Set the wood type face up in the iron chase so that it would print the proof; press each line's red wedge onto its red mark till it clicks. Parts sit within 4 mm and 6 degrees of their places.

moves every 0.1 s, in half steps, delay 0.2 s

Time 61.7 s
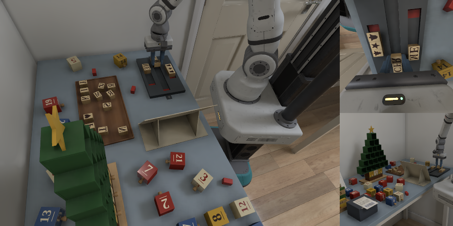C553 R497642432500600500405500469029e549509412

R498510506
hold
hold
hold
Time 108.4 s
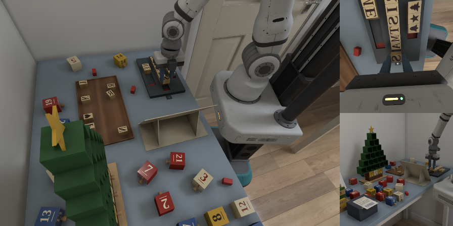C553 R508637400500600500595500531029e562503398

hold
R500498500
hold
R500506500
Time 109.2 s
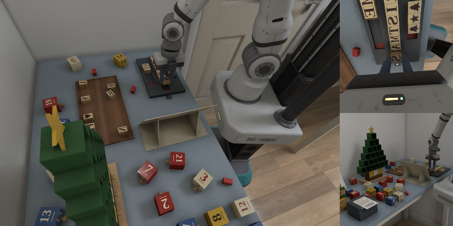C553 R508639400500600500595500531029e559504398

R500520500
R500514502
R500510504
R500506504
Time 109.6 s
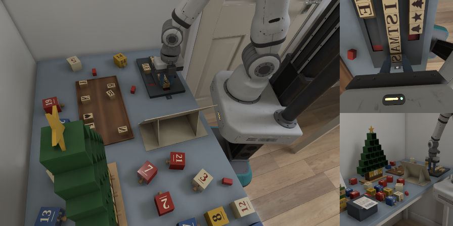C553 R508644400500600500595500531029e555505398

hold
hold
hold
R500500500500500500510
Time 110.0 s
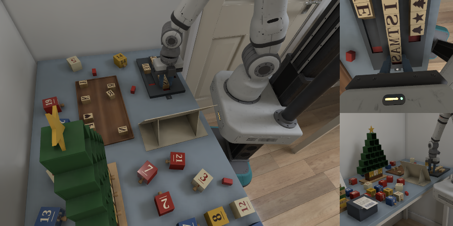C553 R508645401500600500595500531029e554506399

R500500500500500500507
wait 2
R500494502
R500486500
R494472500
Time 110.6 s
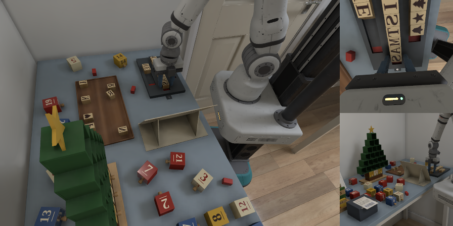C553 R508645401500600500595500531039e555506399

R486458497
R462452494
R433458488500498500500
R401474482
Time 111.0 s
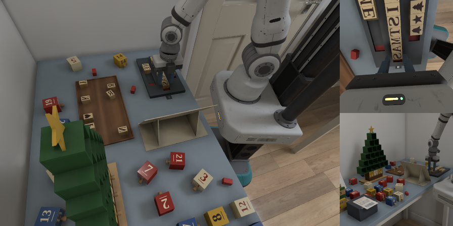C553 R506638401500600500595500531036e560504398

R377490479
R365500478500498500503
R361506478
R367512479
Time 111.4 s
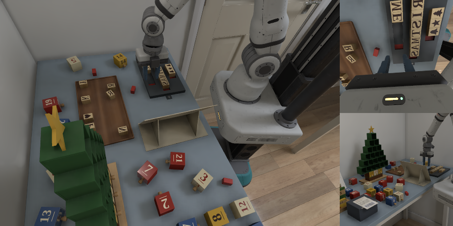C553 R485634397500600500595500532036e547509397

R377520479
R401524482
R431522488500498502500
R462514494
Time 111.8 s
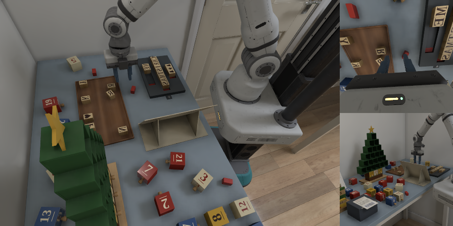C553 R459636393501600500594499533039e529520395

R486506497
hold
hold
hold
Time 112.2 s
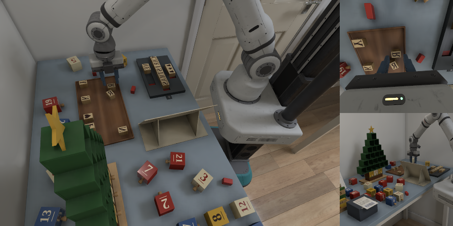C553 R452639392500600500594500534039e525523394

R500510502
R500522502
R500528500
R500524500
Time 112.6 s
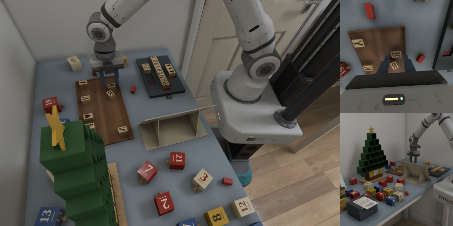C553 R452640392500600500594500534039e525524394

R500518500
R500512500500500500461
hold
hold
